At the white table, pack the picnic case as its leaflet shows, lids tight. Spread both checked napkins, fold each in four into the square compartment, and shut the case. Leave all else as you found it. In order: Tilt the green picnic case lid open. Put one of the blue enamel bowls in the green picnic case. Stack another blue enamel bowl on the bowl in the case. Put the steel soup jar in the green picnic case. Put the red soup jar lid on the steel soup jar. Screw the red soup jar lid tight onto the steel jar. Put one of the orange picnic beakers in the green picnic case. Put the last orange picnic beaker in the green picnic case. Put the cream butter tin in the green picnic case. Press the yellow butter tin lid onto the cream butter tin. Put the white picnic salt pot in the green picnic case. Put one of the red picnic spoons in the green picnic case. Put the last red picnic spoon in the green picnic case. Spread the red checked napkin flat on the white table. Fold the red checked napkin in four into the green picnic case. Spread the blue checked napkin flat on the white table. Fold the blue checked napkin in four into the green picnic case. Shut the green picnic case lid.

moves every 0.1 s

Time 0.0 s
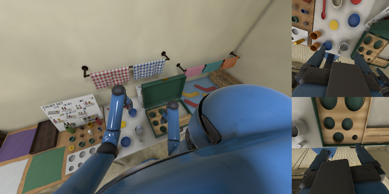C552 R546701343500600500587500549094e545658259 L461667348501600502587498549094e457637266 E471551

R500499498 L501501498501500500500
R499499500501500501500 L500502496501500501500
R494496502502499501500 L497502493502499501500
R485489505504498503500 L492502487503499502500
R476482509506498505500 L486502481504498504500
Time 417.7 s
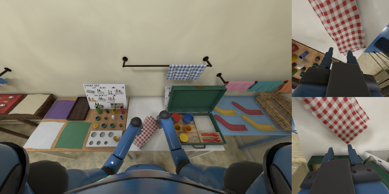C551 R529714340497599511476489596047e550657249 L481715328497599510524510403047e448658243 E500550

R493496486498516500503 L497497515498515499503
R493498487498516500500 L499497513498516500500
R492499488497515499500 L500498511498516500500
R491499490498515500500 L501499510499515500500
R491499491498515501500 L503499509499515500500
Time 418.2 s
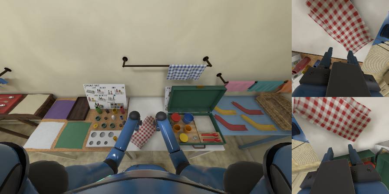C551 R524712335500600507506493600050e549657247 L480713336501600506494506400050e451657251 E500550

R491500490498515501500 L505499508499515501500
R491500491499516500500 L506499508499516501500
R490500491499516500500 L507500508498516501500
R489500492498515501500 L508500507498515501500
R489500492498515501500 L510499506499515500500
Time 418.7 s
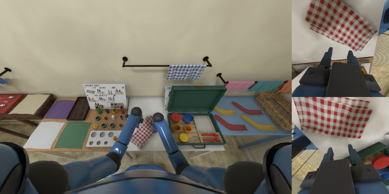C551 R519712331501600504536496593050e548657247 L483712342500600503464503407050e454655259 E500550

R488500492499515501500 L511500505499516500500
R489500493499514501500 L511500504499515500500
R490501494498513501500 L511500503499513501500
R491501495499511500500 L510500502499510501500
R493501496499508500500 L508500500499508500500
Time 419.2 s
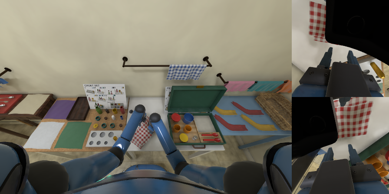C551 R514712328501600501559499581050e547657248 L489712345500600500441500419050e457653264 E500550

R495501497499505500500 L506500499500506500500
R497501498500503500500 L503501499500503500500
L501501499500501500500
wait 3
R499501498
R499501497 L500500498
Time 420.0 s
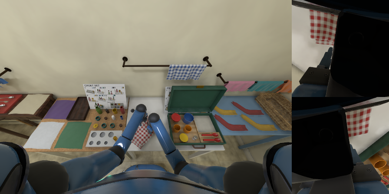C551 R512712328501600500563499578050e547657248 L490712345500600499437500423050e458652265 E500550

hold
hold
hold
R500504498 L500503499
R500510498e492504523 L500509499e507498525
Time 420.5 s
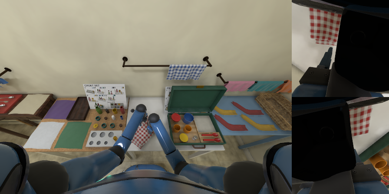C551 R512712327501600500563499578050e547657248 L490712346500600499437500423050e458652265 E500550

R499517498e492513523 L500517498e507507524
R499523499e491517523 L500523498e507511524
R499527499e492516523 L500526498e507510524
R500525498e492516522 L500524498e507509524
R500520498e492516522 L500520498e507509524
